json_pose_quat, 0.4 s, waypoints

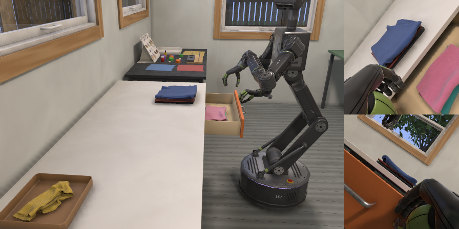R 281 -118 739, 69 27 -67, 62 27 74, 6, tips 15 36 125, 21 57 126, 4 57 125, -13 58 122, -27 60 110. L 385 134 944, 2 7 -100, -96 28 0, 55, tips 15 -12 124, 21 -81 125, 4 -82 125, -13 -82 122, -27 -84 110. Base. Camera 515 2147 1534, 12 -92 -38, -99 -13 0
{"right": {"position": [0.281, -0.118, 0.739], "rotation": [0.232, 0.506, 0.762, 0.331], "gripper": 0.006, "thumb": [0.015, 0.036, 0.125], "index": [0.021, 0.057, 0.126], "middle": [0.004, 0.057, 0.125], "ring": [-0.013, 0.058, 0.122], "little": [-0.027, 0.060, 0.110]}, "left": {"position": [0.385, 0.134, 0.944], "rotation": [0.028, -0.600, 0.800, 0.021], "gripper": 0.055, "thumb": [0.015, -0.012, 0.124], "index": [0.021, -0.081, 0.125], "middle": [0.004, -0.082, 0.125], "ring": [-0.013, -0.082, 0.122], "little": [-0.027, -0.084, 0.110]}, "base": [0.000, 0.000, 0.000]}

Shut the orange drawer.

{"right": {"position": [0.312, -0.118, 0.739], "rotation": [0.242, 0.516, 0.751, 0.334], "index": [0.021, 0.058, 0.126], "middle": [0.004, 0.057, 0.126], "ring": [-0.013, 0.060, 0.123], "little": [-0.028, 0.059, 0.110]}, "left": {"position": [0.386, 0.134, 0.944], "thumb": [0.016, -0.011, 0.124], "index": [0.021, -0.082, 0.125]}}
